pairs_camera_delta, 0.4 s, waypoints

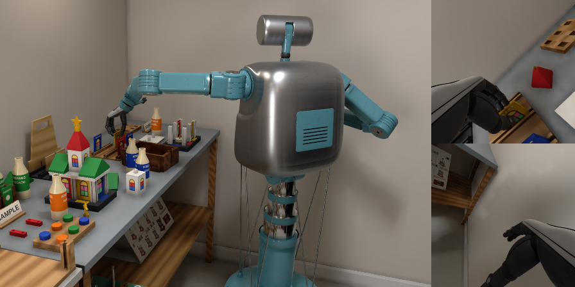R 468 19 2141, 0 97 23, -49 -20 85, 96, tips 15 -12 123, 21 106 124, 4 106 125. L -447 -48 1953, 0 95 30, 95 9 -28, 21, tips 15 -28 124, 22 -65 125, 4 -65 125. Base. Camera 664, 4 -95 -31

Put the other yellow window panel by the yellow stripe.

R: position x=+0 y=+0 z=+0 rotation rx=+0.2 ry=+0.0 rz=+0.1 | L: position x=+0 y=+4 z=+2 rotation rx=+0.2 ry=+0.0 rz=+0.2 grip=-1 thumb thumb_x=+0 thumb_y=-1 thumb_z=+0 index index_x=+0 index_y=+1 index_z=+0 middle middle_x=+0 middle_y=+1 middle_z=+0 | base forward=+0 left=+0 turn_left=+0.0
